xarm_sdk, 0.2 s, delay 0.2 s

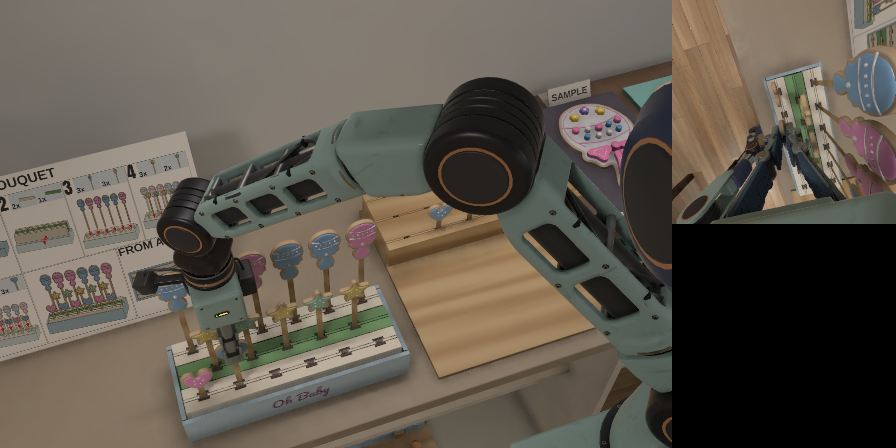R 376 444 181, 0 -1 -100, 100 0 0, 8. Base. Camera -210 452 1095, 62 -18 -76, -32 -95 -3
arm.set_servo_cartesian([376.4, 443.8, 180.9, 179.9, 0.5, 90.2])
arm.set_gripper_position(47)
base.move(0.0, 0.0, 0.0)

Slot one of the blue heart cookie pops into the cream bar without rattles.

arm.set_servo_cartesian([377.9, 444.7, 174.4, 179.6, 0.1, 90.2])
arm.set_gripper_position(42)
base.move(-0.1, 0.0, 0.0)
